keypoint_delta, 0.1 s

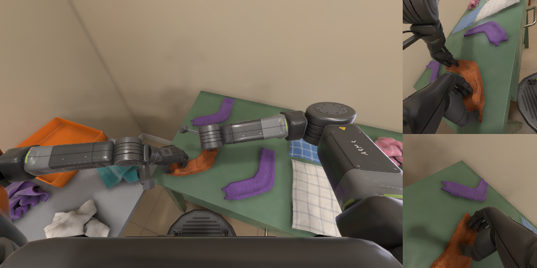R 51 534 348, 0 100 0, 34 0 94, 42, tips 15 18 125, 21 75 125, 4 75 125, -13 76 122, -28 78 109. L -101 533 230, 0 100 0, -88 0 -47, 43, tips 15 -18 124, 21 -76 126, 4 -76 125, -13 -76 122, -28 -78 109. Base. Head 0 52. Camera 1414, 0 80 60, 100 0 0

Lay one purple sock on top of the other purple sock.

R500495500499501497502501505t500500499i500501500m500501499r500500500l500500500 L501496500t500500500i500500500m500500500r500500499l500500500 B500500500
